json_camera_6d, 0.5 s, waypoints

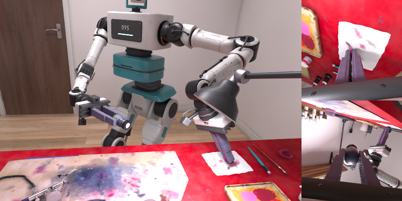R -115 68 713, 76 30 -58, 64 -16 75, 32. L 261 192 692, 44 87 20, -44 2 90, 3. Camera 454, 5 -92 -38
{"right": {"position": [-0.115, 0.068, 0.713], "rotation": [-0.133, 0.940, 0.315, 0.639, -0.162, 0.752], "gripper": 0.032}, "left": {"position": [0.261, 0.192, 0.692], "rotation": [-0.781, 0.487, -0.391, -0.439, 0.017, 0.898], "gripper": 0.003}}

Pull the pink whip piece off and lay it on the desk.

{"right": {"position": [-0.115, 0.068, 0.713], "rotation": [-0.133, 0.940, 0.315, 0.639, -0.162, 0.752], "gripper": 0.023}, "left": {"position": [0.261, 0.192, 0.692], "rotation": [-0.781, 0.487, -0.391, -0.440, 0.017, 0.898], "gripper": 0.024}}
